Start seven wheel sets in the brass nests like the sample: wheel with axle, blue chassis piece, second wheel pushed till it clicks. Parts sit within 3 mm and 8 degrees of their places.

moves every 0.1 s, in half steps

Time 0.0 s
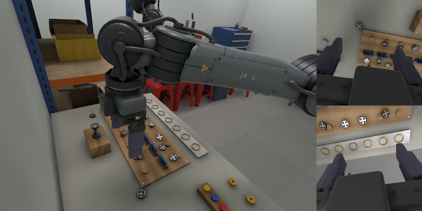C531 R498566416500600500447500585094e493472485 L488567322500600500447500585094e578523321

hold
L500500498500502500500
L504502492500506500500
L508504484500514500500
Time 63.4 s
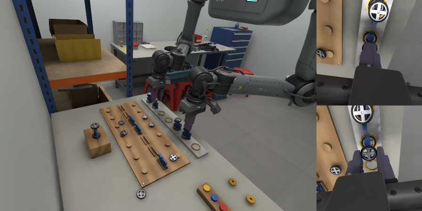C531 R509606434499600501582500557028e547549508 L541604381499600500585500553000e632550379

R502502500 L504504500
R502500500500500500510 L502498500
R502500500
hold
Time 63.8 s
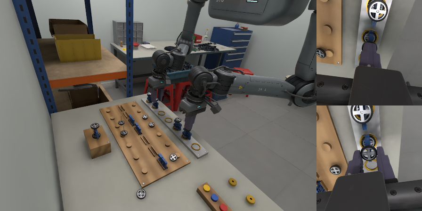C531 R509606434499600501582500557028e547549508 L541603381500600500585500553000e632551379

hold
hold
hold
R500498500 L500498500500500500516
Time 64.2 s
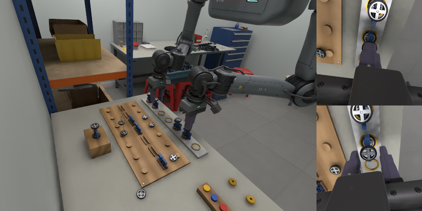C531 R509606434499600501582500557038e547549508 L541603381500600500585500553000e632550379

R500490500 L498492496
R496482498 L492486488500502500500
R488480488 L475488467500506500500
R475480479500502500478 L458492441498510500500
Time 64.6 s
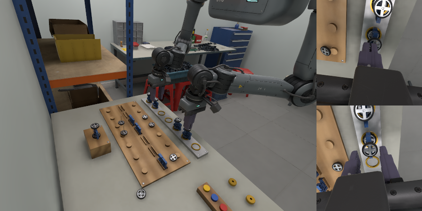C531 R508602433499600501582500557038e543549509 L539601377500600500586500551009e629551379

R457488463500504500500 L446496426500514500500
R445496450500506498500 L442500416500516500500
R438500444500508498500 L441500414500518500500
R436500444498508500500 L441500414498520500500
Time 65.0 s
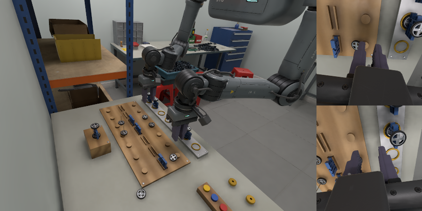C531 R497601423500600501584499554026e537551496 L527601359500600501592500540016e614552381

R434500444498508502500 L439500414498520500500
R434500444500506502500 L439500414500520500500
R436500444500506500500 L439498414500518502500
R440500448498506500500 L442500416498518502500
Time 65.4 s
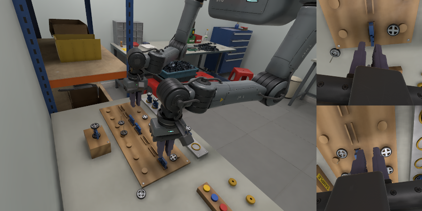C531 R482601411500600501587500549016e532550479 L513601340500600501597500525016e597550374

R449502453498506500500 L448502421498518500500
R455506461500506500500 L452504429500514500500
R463508469 L460506443500510500500
R473508477500502502500 L471506457498506502500
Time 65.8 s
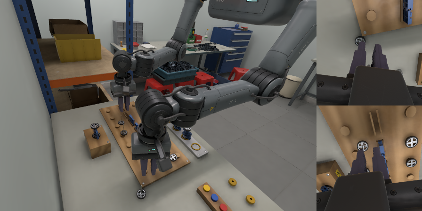C531 R472602401501600500589499546016e528547465 L502601324500600500599500514016e583544365

R484508486 L483508472498504502500
R492506492 L490508484500502500500
L494504492500502500500
R498500500
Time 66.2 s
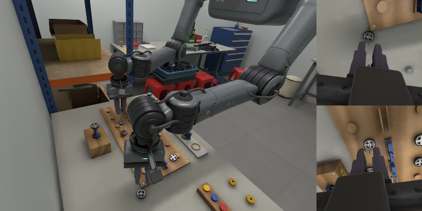C531 R469603399500600500589500545016e527546461 L499603320500600500599500512016e579542362

hold
hold
R500510500 L500512500
R502520500 L500526500
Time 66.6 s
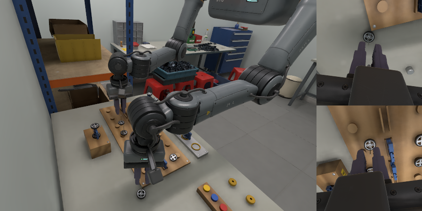C531 R469604399500600500589500545016e528546461 L499604320500600500599500511016e580542361

R502524500 L500532500
R500522500 L500530500
R500516500 L498522500
R500510500 L500514500
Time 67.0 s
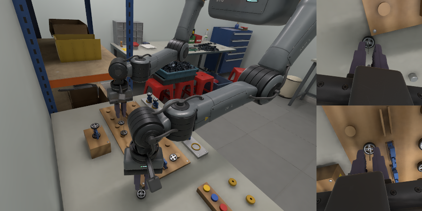C531 R469608399500600500589500545016e530546459 L499610320500600500599500511016e579541361

L500508500
hold
hold
R500500500500500500484 L500500500500500500484
hold
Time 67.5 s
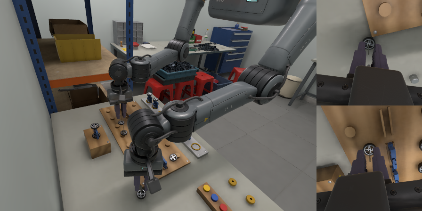C531 R469609399500600500589500545016e530546459 L499611320500600500599500512016e579541360

hold
hold
hold
hold
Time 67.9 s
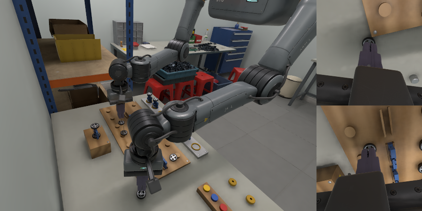C531 R469609399500600500589500545001e530546459 L499611320500600500599500512000e579541360

R500498500 L500498500
R500490500 L502486500
R500478500 L504472502500498500500
R504462502 L510456512500494500500
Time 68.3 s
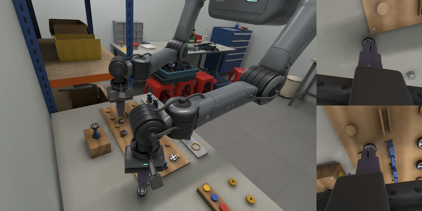C531 R469605399500600500589500545001e529546460 L500607320500600500599500513000e580542361

R512452506500498500500 L521446523500490500500
R526462515 L541460541500486500500
R543478523500498498500 L558478556502484500500
R561492530500496498500 L570494566502484498500
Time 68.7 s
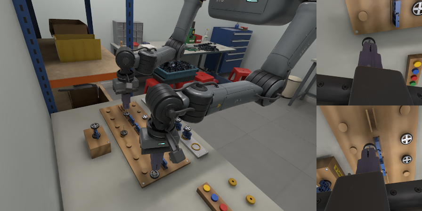C531 R477598403500600500588500547001e527548469 L510599330499600500597501523000e589547369

R571498536500496500500 L572500568500482498500
R575500540500496500500 L574500570500480500500e587518535
R577502540500494500500 L574502572500480500500e589512531
R577502538500494498500 L572502570500480498500e585508530
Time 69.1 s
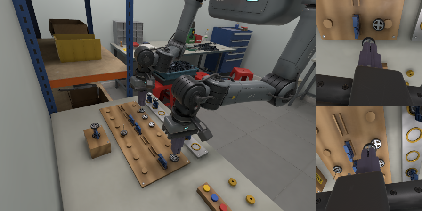C531 R494598412499600500586501550001e531550484 L526599346500600500593501538000e608552378

R575502538500496498500 L570500568502480498500e583502526
R569502536500496500500 L568500566502482500500
R563506532 L566504562500484500500
R553512524500498498500 L558508552500486500500
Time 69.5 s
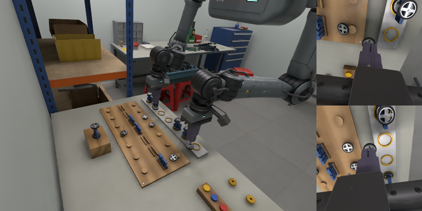C531 R509599419500600500585501552001e534550498 L541599361500600500587500550000e627551382

R541514519500498500500 L545512543500490500500
R530516515502498500500 L535514533500492498500
R522516513 L525516527502494500500
R514512506500498500500 L514514516
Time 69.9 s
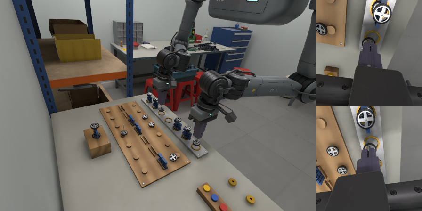C531 R515602423500600500584500553001e538549502 L549602368500600500584500555000e637549383

R508508504 L510510510
R502504502 L504506504500500498500
hold
hold
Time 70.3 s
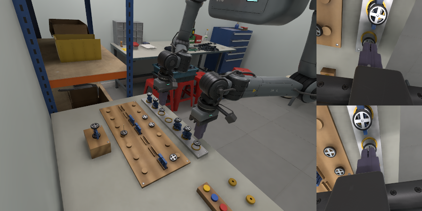C531 R516603423500600500584500554001e539549503 L549603368500600500583500555000e638548383

hold
R500508500 L500508500
R498516500 L500516500
R500518500 L500518500
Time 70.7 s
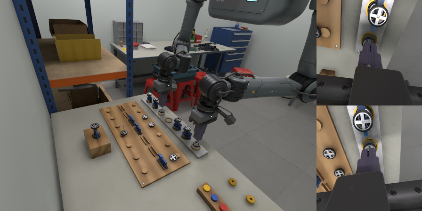C531 R515605423500600500584500554001e541550502 L549606368500600500583499555000e638549384

R500518502 L500518500
R500514502 L500514500
R498508500500500500511 L500508500500500500512
R500504500
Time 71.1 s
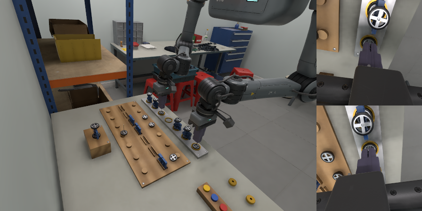C531 R515608423500600500584500554001e545550501 L549608368500600500583499555000e638549384

hold
R500500500
hold
hold
R500498500
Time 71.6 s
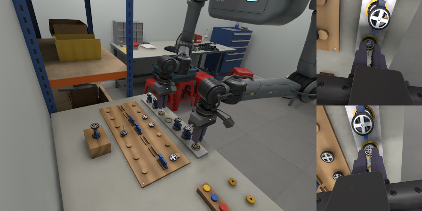C531 R515608423500600500584500554012e545550501 L549608368500600500583499555012e638549384

R500488500 L500488500
R498478498500500500508 L498476500500500500508
R488476494 L488476494
R476480485 L476480485
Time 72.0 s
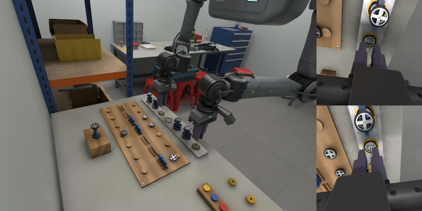C531 R514604423500600500584500554012e541550502 L548604368500600500583500555012e637549384

R453488469 L451488467
R431494454500502500500 L429496454500502500500
R416498446 L416498448
R414500446 L414498446498502502500
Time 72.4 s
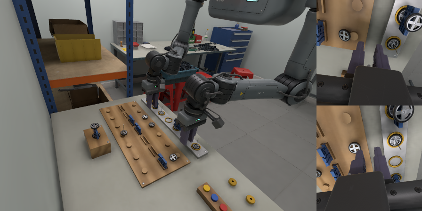C531 R500603414500600500585500553020e537551489 L534603359500600501584499554020e621552382

R421502450 L421502450
R429506456 L431506456500502500500
R443510464500502500500 L443510466
R459514473 L459514475500502500500
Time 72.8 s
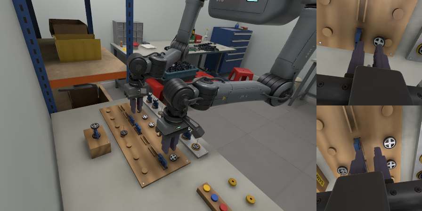C531 R484604404501600500585499553020e534550473 L518604349500600500585500553020e604551377

R476514485 L476514485
R488512492 L486510490
R494506496
hold
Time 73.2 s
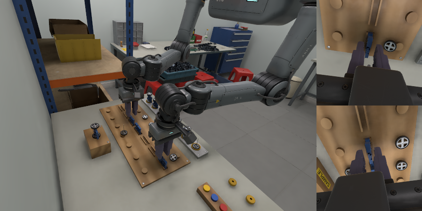C531 R481606401500600500585499552020e534549467 L514606347500600500585499553020e600550376

L500500500
hold
R500502500 L500502500
R498508500498500500500 L500508500498500500500
R498516502496500498500 L502518500496500498500
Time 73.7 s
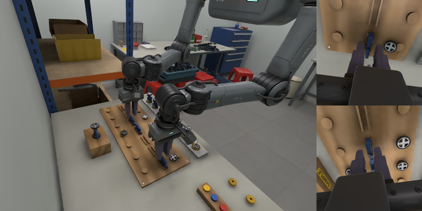C531 R480607401500600500585500552020e535549467 L514607347500600500585500553020e600550376

R500522502 L502524500
R500524500 L500524500
R500518500 L498516500
R500510500 L500510500
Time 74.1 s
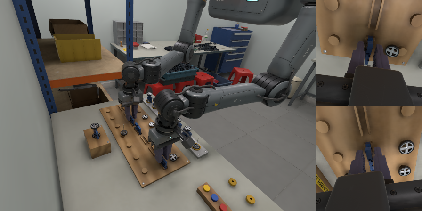C531 R480612401501600499585500552020e538549465 L514612347501600498585500553020e600550375

R502504500
L500502500
R500500500
R498500500500500500487 L500500500500500500486
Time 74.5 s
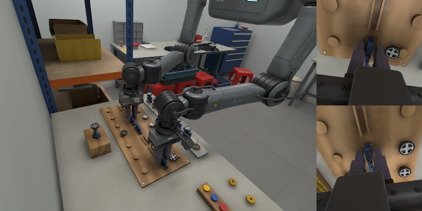C531 R481612401501600499585500552020e538549464 L514613347501600498585500553020e600550375

hold
hold
hold
hold
hold
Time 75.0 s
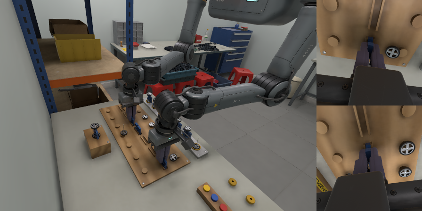C531 R481612401501600499585500552008e538549464 L514613347501600498585500553008e600550375

R500498500500500500497 L500496500500500500497
R500484500 L500482500
R502466502 L502468502
R510450508 L510454508
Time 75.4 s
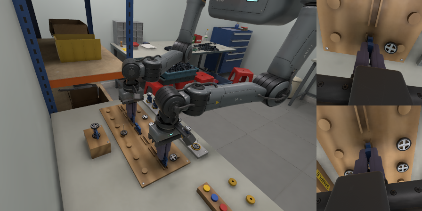C531 R481607401501600498585500553008e536549466 L515607347501600498585500553008e600550375

R524446515 L525446517
R545458529 L545458529
R565476540 L563476538502500500500
R583490550502500500500 L581490550e585504520
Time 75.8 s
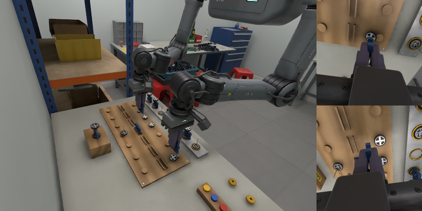C531 R492599409501600499585500552008e533550480 L526599354500600499585500553008e611552378

R590498553 L590496555e597500517
R583500550502500500500 L583500550502500500500e591494517
R571500544e496492564 L571500544e578490516
R555498534 L555498534
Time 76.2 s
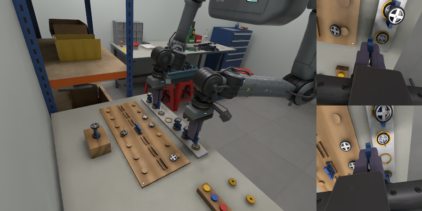C531 R510599419500600500585500553008e534550497 L544599365500600500585500553008e630551381

R543498527 L541498527
R529500517 L529500517
R516500510 L516500510
R506500504 L506500504
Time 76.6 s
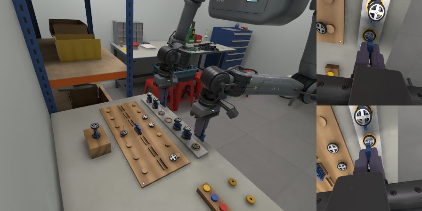C531 R516598423500600500585500552008e534549503 L549599368500600500585500553008e638549382

hold
hold
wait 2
R498502498502500500500 L502502498502500502500
R498504498 L502506498
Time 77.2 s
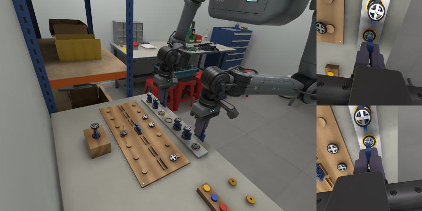C531 R516599423500600500585500552008e534549503 L549599368500600501585500553008e639549383

R500506500 L500508500
R500508500 L498508500
R500510500 L498510500
R500508500 L500508500
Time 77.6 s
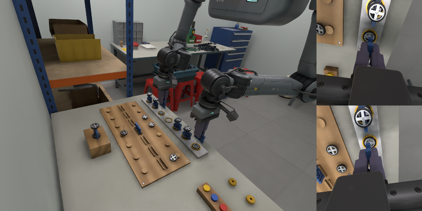C531 R515601423500600501585499553008e535549503 L549601368499600501585500553008e638549384

hold
hold
hold
R500514500 L500514500
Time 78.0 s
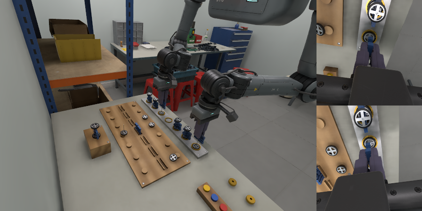C531 R515601423500600501585499553008e536549503 L549602368499600501585500553008e639549384

R500528500 L500528500
R502532500 L502532500
R500532500 L500532500
R500526500 L498524500
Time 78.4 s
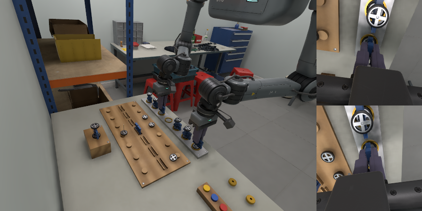C531 R516609423501600501585499553008e543551500 L549609368500600501585500553008e638549385

R500516500500498500510 L500514500500500500510
R500506500 L500508500
hold
hold
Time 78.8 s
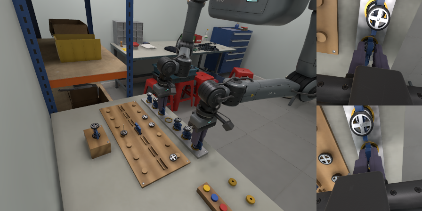C531 R516610423501600501585499553008e546551499 L549610368500600501585500553018e638549386

hold
hold
hold
hold
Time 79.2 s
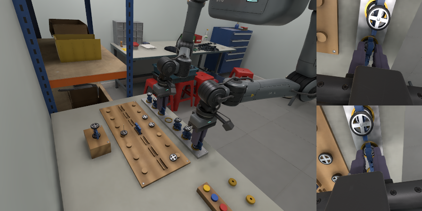C531 R516610423501600501585499553018e546551499 L549610368500600501585500553018e638549386

L500498500
R500494500 L500486500
R500488500500500500522 L500474498500502500522
R498478500 L492470494504514500500
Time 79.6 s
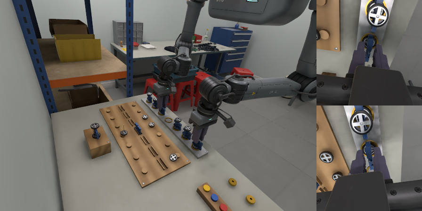C531 R516608423501600501585499553018e544551500 L549606368500600501586500551018e638549385

R496470498 L482472489508528500500
R486472492 L465480483510544500500
R478478487 L459488475514558500500
R469488477 L459494471514562498500
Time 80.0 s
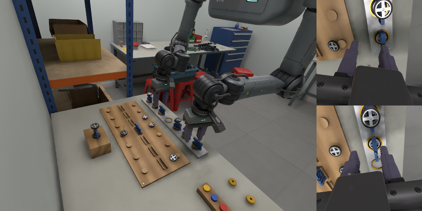C531 R512602421500600501585499553040e537550500 L542602363502599511599496516040e626550393

R461496471 L461498473514562498500
R459502469500502500500 L463500473514564500500
R459504471 L463502475516564500500
R463510477 L463506475516562500500
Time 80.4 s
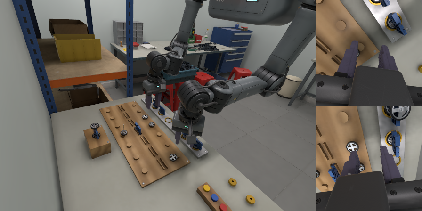C531 R503603414501600501585499552040e536551491 L533603358511598519594496467040e608551393

R465516479 L465510475514562500500
R473520481 L469516477512558500500
R480522485498500502500 L473522479512552500500
R484522490 L482526485510542500500
